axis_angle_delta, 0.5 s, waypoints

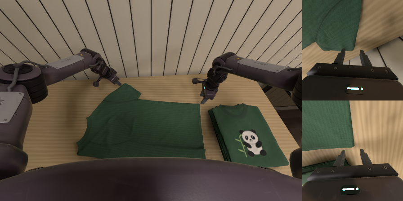R 544 -315 80, 0 0 -100, 99 -12 0, 47. L 677 226 80, 27 -21 -94, 66 75 2, 46. Base. Head 0 58. Camera 127 -1 735, 53 0 -85, 0 -100 0

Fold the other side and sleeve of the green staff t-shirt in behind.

right position: 0.9 0.2 -2.3; rotation: 0.08 -0.90 -0.42 0.1
left position: 2.1 -0.6 -2.5; rotation: -0.78 -0.62 0.03 6.5
head: -0.1 -0.1
